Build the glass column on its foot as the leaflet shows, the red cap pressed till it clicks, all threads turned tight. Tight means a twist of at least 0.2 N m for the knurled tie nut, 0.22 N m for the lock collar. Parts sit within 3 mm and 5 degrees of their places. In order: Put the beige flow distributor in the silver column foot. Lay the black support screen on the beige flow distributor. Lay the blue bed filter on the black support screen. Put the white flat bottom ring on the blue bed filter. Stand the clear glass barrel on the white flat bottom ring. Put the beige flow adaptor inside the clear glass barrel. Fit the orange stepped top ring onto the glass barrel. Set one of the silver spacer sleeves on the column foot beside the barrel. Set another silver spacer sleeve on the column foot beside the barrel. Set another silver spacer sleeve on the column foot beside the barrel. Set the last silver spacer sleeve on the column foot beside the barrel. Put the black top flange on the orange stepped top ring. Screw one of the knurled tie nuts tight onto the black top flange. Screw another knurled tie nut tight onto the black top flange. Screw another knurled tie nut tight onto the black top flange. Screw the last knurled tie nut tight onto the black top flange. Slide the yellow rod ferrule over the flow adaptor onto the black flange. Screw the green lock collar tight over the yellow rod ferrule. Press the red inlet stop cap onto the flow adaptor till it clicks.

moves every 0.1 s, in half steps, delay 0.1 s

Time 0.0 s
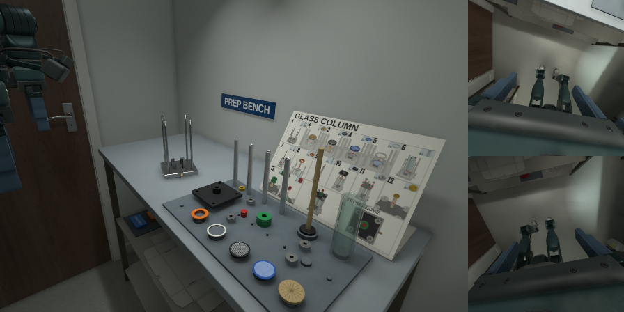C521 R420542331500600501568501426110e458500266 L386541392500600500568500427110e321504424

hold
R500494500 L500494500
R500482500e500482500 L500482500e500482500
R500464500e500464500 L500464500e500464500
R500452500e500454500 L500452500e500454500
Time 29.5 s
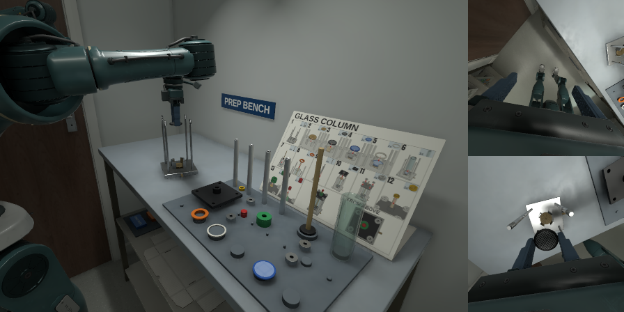C521 R448559475500600501538501407046e479501405 L348524469500600500597500475110e276488461

R500606500
R500606500
R500594500
R500576500
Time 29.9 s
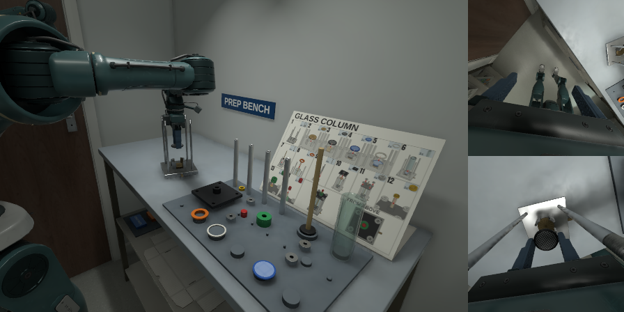C521 R448582475500600501538501407046e479510406 L348524469500600500597500475110e276488461

R500552500
R500532500
R500514500
hold
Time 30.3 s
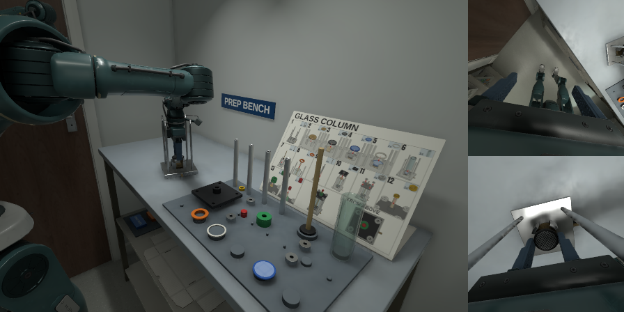C521 R448592475500600501538501407046e478516408 L348524469500600500597500475110e276488461

R500500500
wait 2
R500502502
R500506502
R500510500e496496506
R502510500e498494504
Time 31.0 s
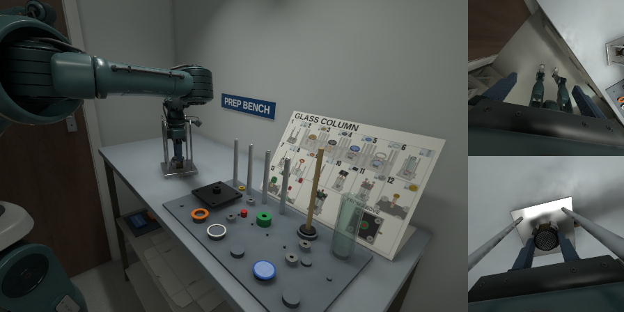C521 R448593475500600501538501407046e478516408 L348524469500600500597500475110e276488461

R500506502e498502502
R498504502e498506502
R498502500
R500504496
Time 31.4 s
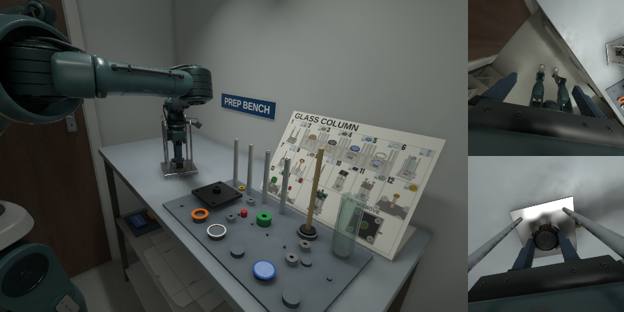C521 R448594475500600501538501407046e477516408 L348524469500600500597500475110e276487461

hold
R504502498
R504502500
R504502504
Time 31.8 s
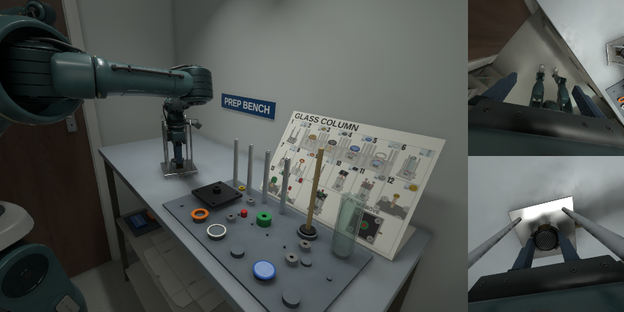C521 R448595475500600501538501407046e477516408 L348524469500600500597500475110e276488461

R500502504
R498502504
R498504502
hold
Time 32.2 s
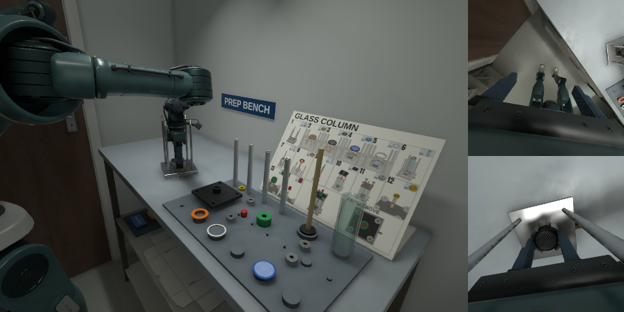C521 R448595475500600501538501407046e477517408 L348524469500600500597500475110e276488461

R500502500
hold
hold
R500508500
R500514500
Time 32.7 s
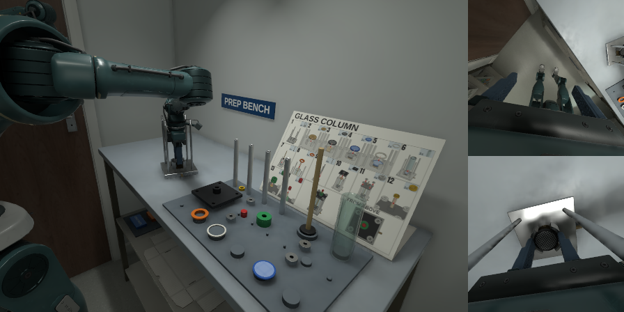C521 R448595475500600501538501407046e477517408 L348524469500600500597500475110e276488461

R500518500
R500516500
R500510500
R500504500
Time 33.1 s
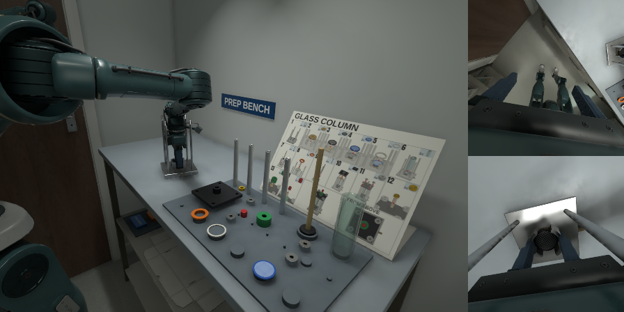C521 R448599475500600501538501407046e477518409 L348524469500600500597500475110e276488461

hold
hold
R500500500500500500512
hold
hold
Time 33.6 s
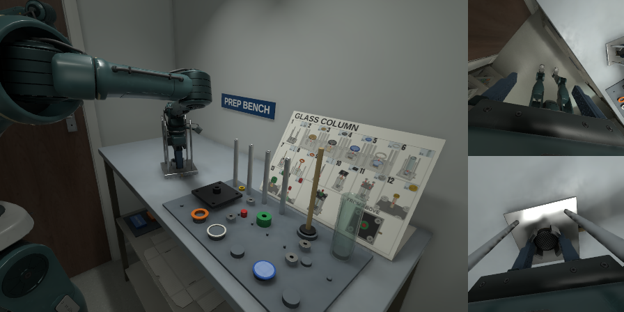C521 R448599475500600501538501407051e477519409 L348524469500600500597500475110e276488461

hold
R500494500
R500482500
R500460500
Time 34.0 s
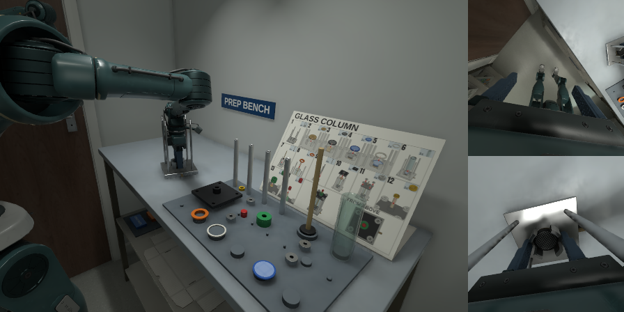C521 R448599475500600501538501407058e477518409 L348524469500600500597500475110e276488461

R500436500
R500414500
R500398500
R504396488
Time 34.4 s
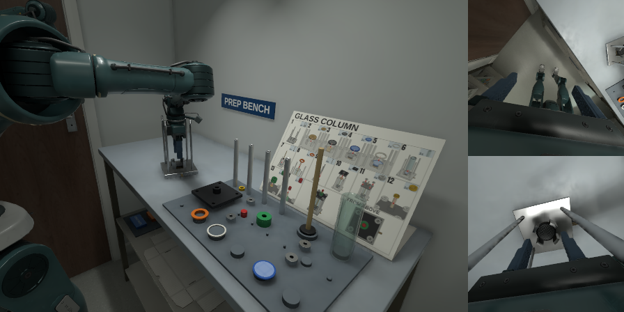C521 R448586475500600501538501407058e479513407 L348524469500600500597500475110e276488461

R513408468500502500500
R524436441500504500504
R535470413498506500500e541484417
R541494397498506500500e541492403
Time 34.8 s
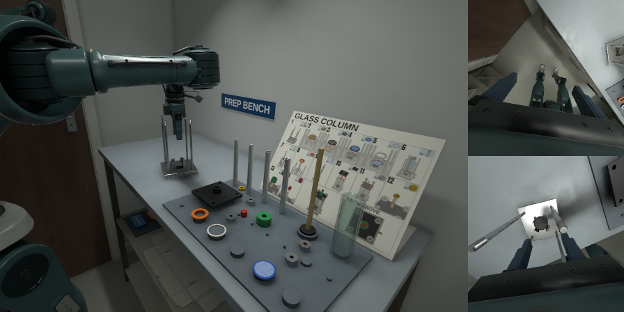C521 R451567468500600502536502407060e483506399 L348524469500600499597500475110e276488461

R542506393500506500500
R543512395500506500500
R543520395498506500500
R541524395498504500500
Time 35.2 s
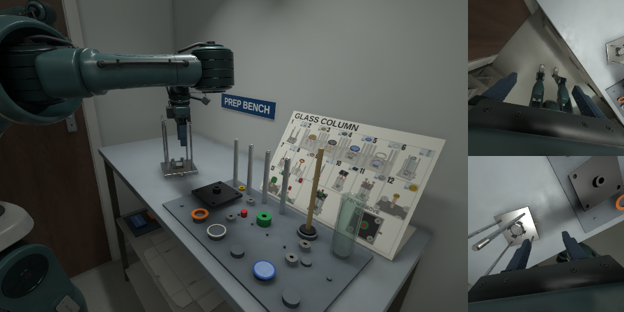C521 R460567446500600502532502405062e491506377 L348524469500600499597500475110e276488461

R541524395498504500500
R543524395498506500500
R545524396498506500500
R547524398500506500500
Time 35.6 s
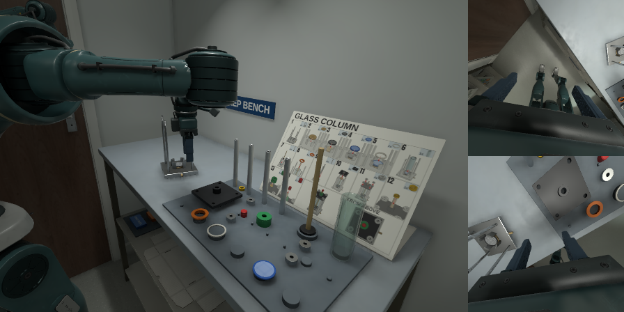C521 R469572424500600501529501404062e492509352 L348524469500600499597500475110e276488461

R549522400500506500500
R553524400498506500500e452512392
R557524404498506500500e451506404
R559526406500506500500e445504414
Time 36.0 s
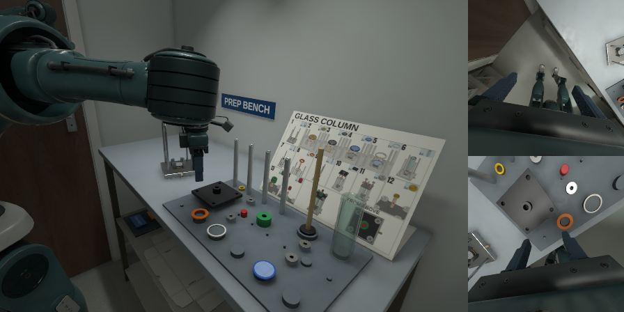C521 R480577403501600501525501403062e484511327 L348524469500600499597500475110e276488461

R563524406500506498500e446500426
R563524408500506500500e450496440
R565526408498506500500e454500449
R565526410498506500500
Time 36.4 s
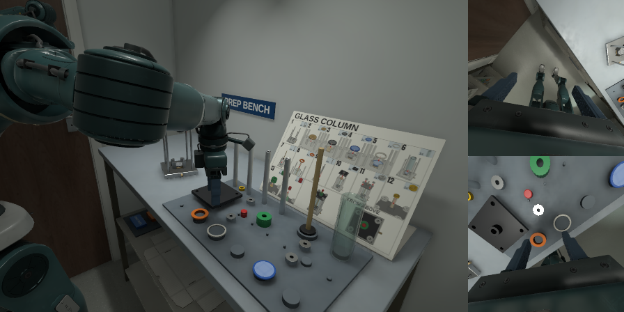C521 R493583383501600501520501402062e472511311 L348524469500600500597500475110e276488461

R565524410500506500500
R565524408500506498500e467500471
R565524408500506498500e475508481
R561524414500506500500e484504487
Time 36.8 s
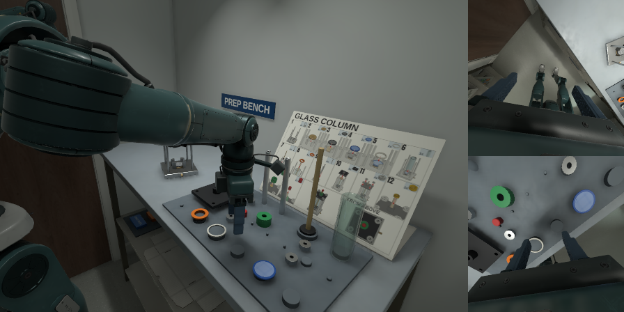C521 R507588363501600501516501401062e465511303 L348524469500600500597500475110e276488461

R554522426500504500500e492506494
R542516441498504500500
R527508461
R515506479
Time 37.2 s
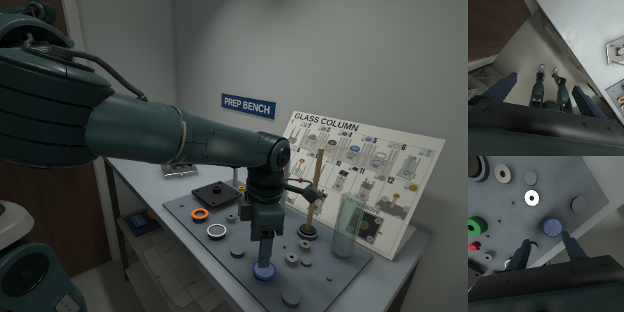C521 R519592347501600501512501401062e462513301 L348524469500600500597500475110e276487461

hold
hold
R500500500
hold
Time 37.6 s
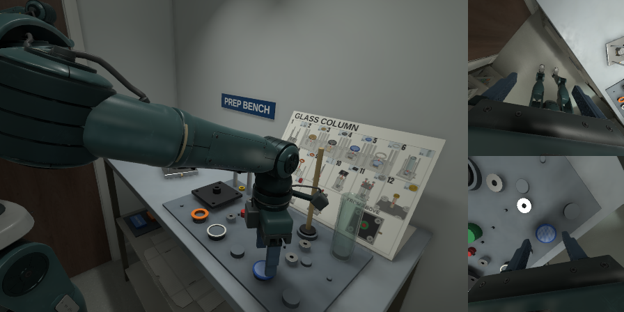C521 R521593344501600500512500401062e463513301 L348524469500600500597500475110e276487461

R500504500
R500510500
R500518500
R500528500
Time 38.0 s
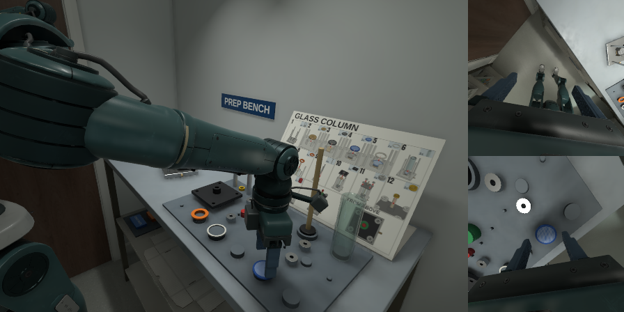C521 R521594344501600500512500401062e463513302 L348524469500600500597500475110e276487461

R500530500
R500524500
R500514500
R500506500e500508500
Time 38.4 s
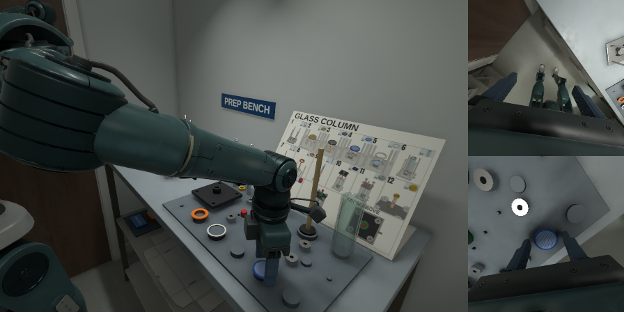C521 R521600344501600500512500401062e464514303 L348524469500600500597500475110e276487461

hold
hold
R500500500500500500460
R500500500500500500460
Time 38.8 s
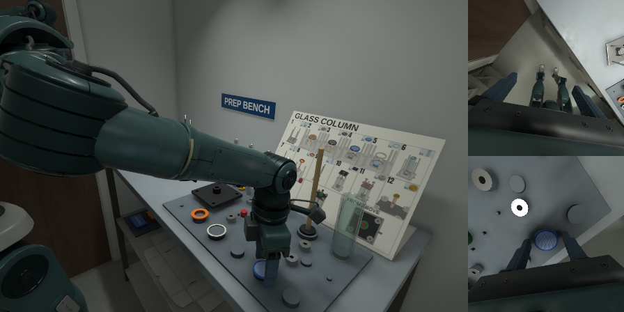C521 R521600344501600500512500401062e464515303 L348524469500600499597500475110e276488461

R500500500500500500460
R500500500500500500460
R500500500500500500490
R500500500500500500490
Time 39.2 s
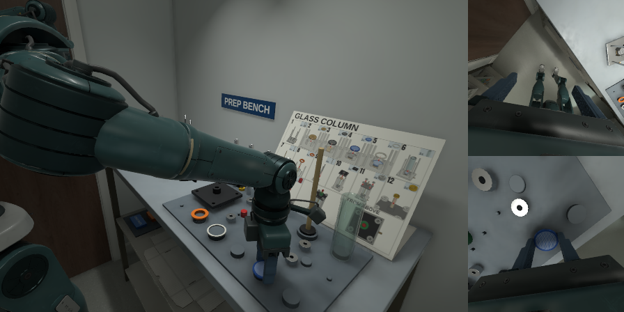C521 R521600344501600500512500401046e464515303 L348524469500600500597500475110e276488461

R500500500500500500490
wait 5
R500490500
R498476502
R494454508
R487440522e492482492
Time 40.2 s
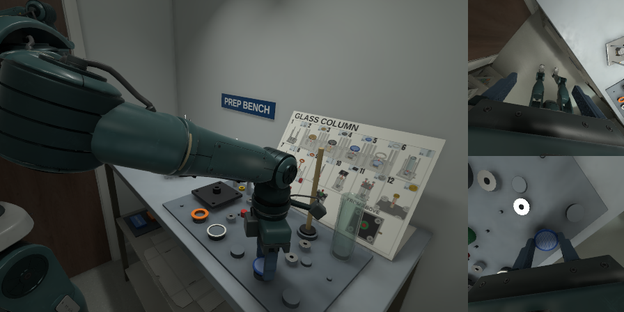C521 R520597344501600500512500401046e464514302 L348524469500600500597500475110e276488461

R472444551500498500500e496488496
R459454577500496500500e508490506
R453462592500494500500e518490513
R451464594500494500500e527496523
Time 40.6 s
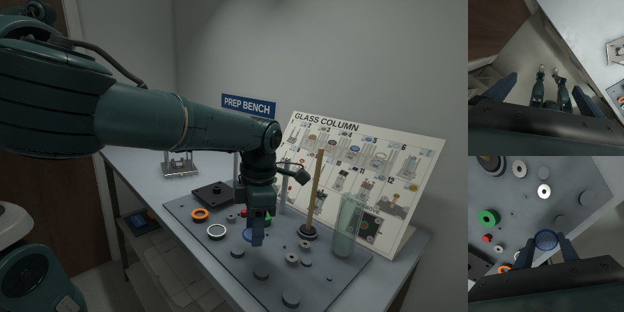C521 R514586357501600501514500401046e463511302 L348524469500600500597500475110e276488461

R449464592500494500500e529500525
R449466592500494500500e535502533
R449468592500494502500
R451466594502494502500
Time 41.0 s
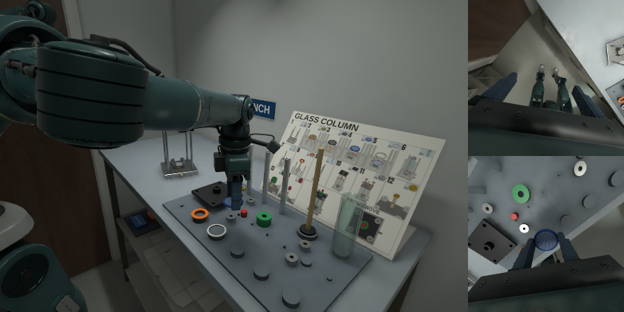C521 R503578376502600500518500402046e469510307 L348524469500600500597500475110e276488461

R449466594
R449466592500496500500
R449466594500494500500
R451466592500494500500
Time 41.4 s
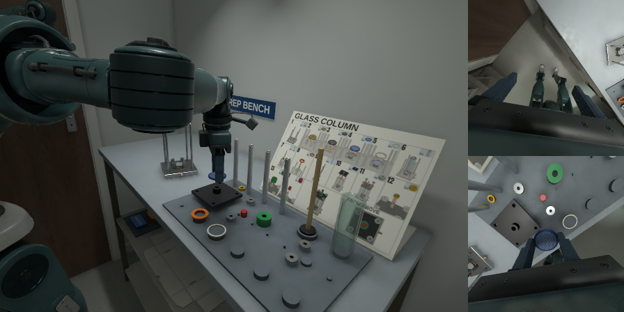C521 R492571396501600501522500402046e479510319 L348524469500600500597500475110e276488461

R451466592500494500500
R449466594500494500500
R449466594502494502500
R451464594502494500500
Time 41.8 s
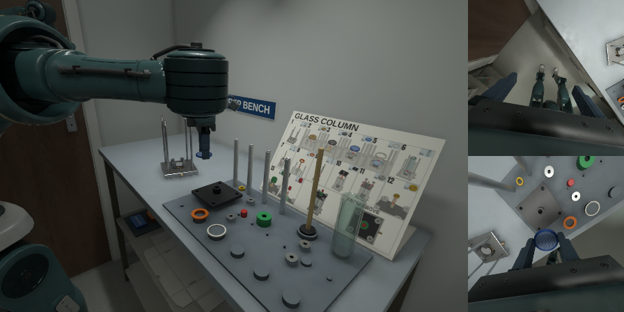C521 R481564416501600500526500403046e488509338 L348524469500600500597500475110e276488461

R451464592500494500500
R451466594500494500500e510484608
R451466592e502480606
R449466594502496500500e493476604
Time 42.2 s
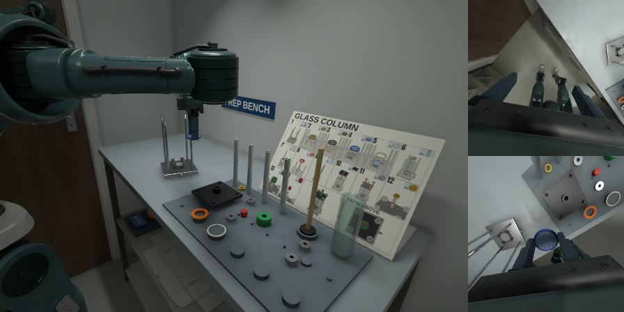C521 R470556435500600501530501405046e492508360 L348524469500600500597500475110e276487461

R449466594500494500500e486482607
R449466594500494500500e477482605
R449472594500494500500
R451482592502494500500
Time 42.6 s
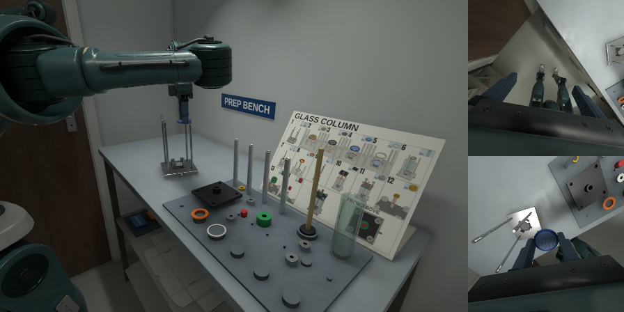C521 R459549455500600500533500406046e490503383 L348524469500600500597500475110e276488461

R453494586502494500500
R460502571
R474504551502498500500
R485504531
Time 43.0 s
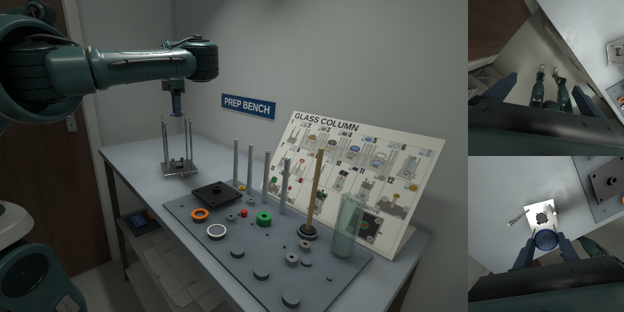C521 R449548472500600501537500407046e482501402 L348524469500600500597500475110e276488461

R492502514
hold
R500500500
hold
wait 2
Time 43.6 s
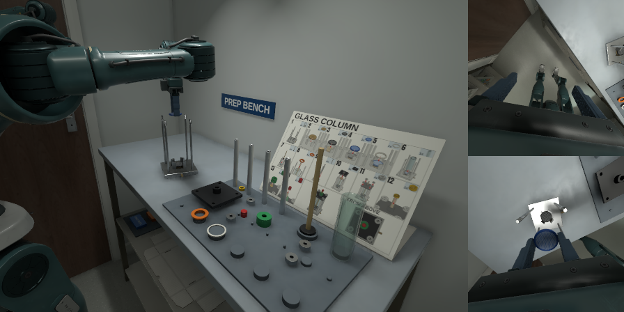C521 R448548475500600501537501407046e479501405 L348524469500600500597500475110e276488461

R500510500
R500524500500498500500
R502546500
R502566500
R500588500
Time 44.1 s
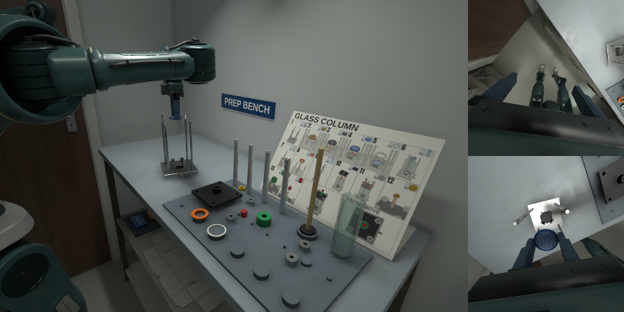C521 R448553475500600501538501407046e480503405 L348524469500600500597500475110e276488461

R500600500
R500606500e498538502
R500604500e494536506
R500592500e494536504
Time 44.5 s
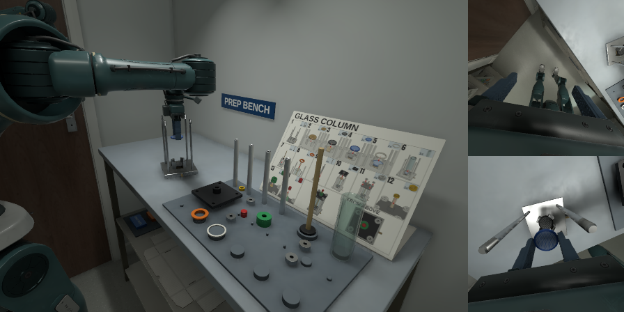C521 R448573475500600501538501407046e480511405 L348524469500600500597500475110e276488461

R500576500500500500500e494530504
R500554500
R500532500
R500514500
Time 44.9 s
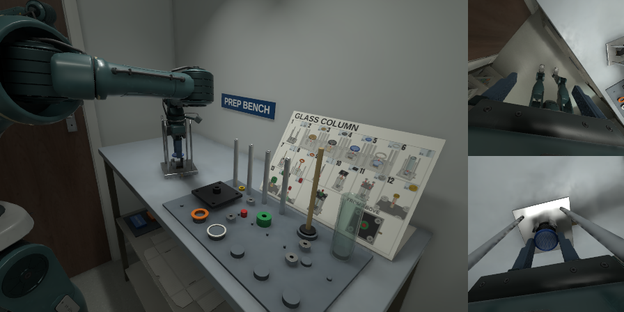C521 R448590475500600501538501407046e478518407 L348524469500600499597500475110e276488461

hold
hold
R500500500
R500504500
R498508500
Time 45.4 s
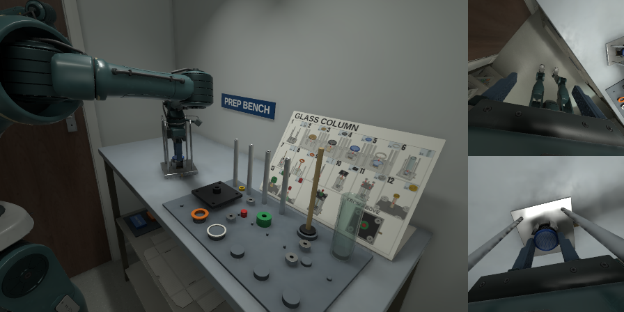C521 R448592475500600501538501407046e478519407 L348524469500600500597500475110e276488461

R498510500
R500510500
R500508500
R500504502
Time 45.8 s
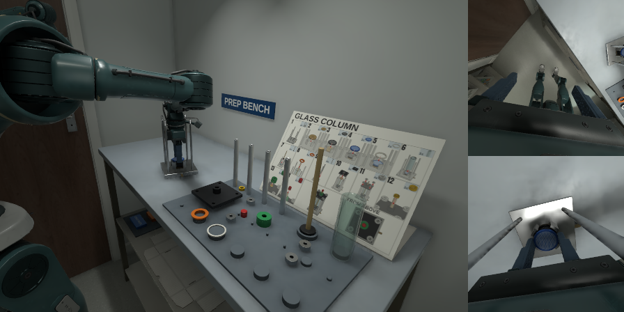C521 R448594475500600501538501407046e478520407 L348524469500600500597500475110e276488461

R498502500
R498502498
R500502496
R504504496
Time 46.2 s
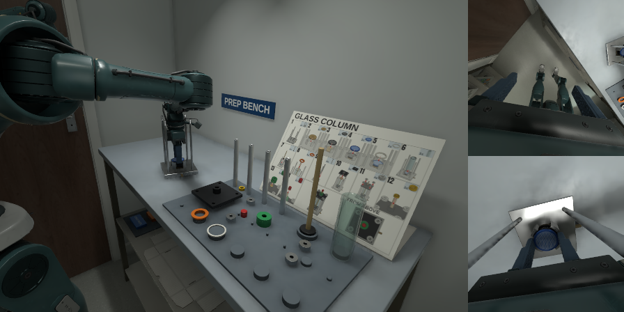C521 R448594475500600501537501407046e478520407 L348524469500600500597500475110e276488461

R504504500
R504504502
R500504504
R498502504
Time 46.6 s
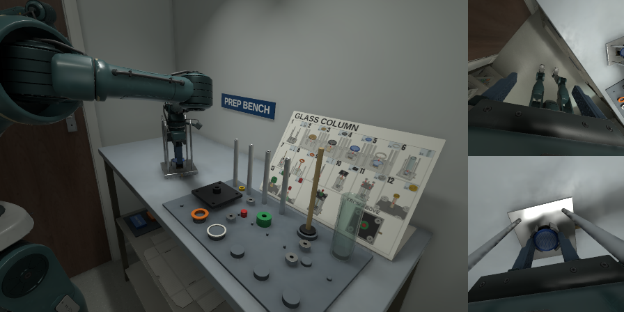C521 R448595475500600501538501407046e478520407 L348524469500600500597500475110e276488461

R498502502
R500502500
hold
hold
